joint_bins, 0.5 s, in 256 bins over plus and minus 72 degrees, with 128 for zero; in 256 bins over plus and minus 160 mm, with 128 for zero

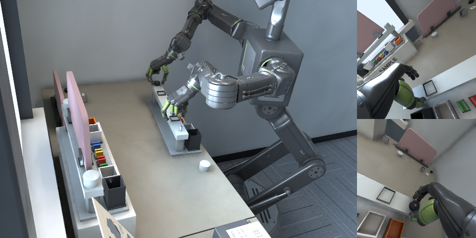R joints 107 48 -119 122 52 -60 82, 470 -167 127, 0 0 -100, 99 10 0, 36, tips 14 21 125, 24 72 126, 6 73 125, -10 40 66, -21 39 59. L joints 98 43 -106 135 54 -93 114, 397 153 139, -1 0 -100, -94 -33 1, 58, tips 15 -10 125, 23 -83 126, 6 -83 126, -10 -40 66, -22 -39 59. Torso joints 357. Base. Camera 508 1351 879, -9 -84 -53, -99 4 10

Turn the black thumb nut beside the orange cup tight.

129 133 126 125 136 143 102 51 129 135 128 128 121 128 127 121 128 128 128 128 128 128 128 128 128 128 128 128 128 128 153 128 128 128 128 128 128 128 128 128 128 128 128 128 128 128 128 128 128 128
